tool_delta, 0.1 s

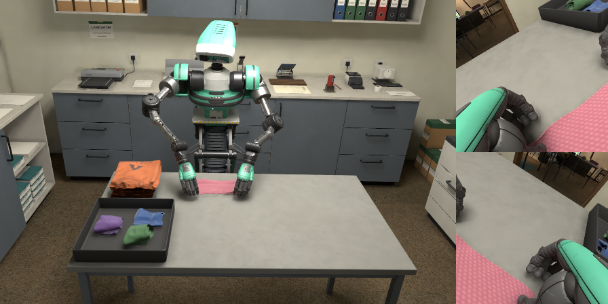R -125 986 1598, 23 97 3, 22 -3 -97, 34, tips 15 22 124, 21 71 125, 4 72 125, -13 72 122, -28 74 110. L 75 987 1608, -24 97 0, 12 3 99, 35, tips 15 -22 124, 21 -72 125, 4 -72 125, -13 -72 122, -27 -75 109. Base. Camera 1012, 1 44 90, 100 -3 0

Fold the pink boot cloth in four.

R500501497494498498507t500497500i500503500m500503500r500503500l500503500 L500499497506497502506t500503500i500497500m500497500r500497500l500497500 B500500500
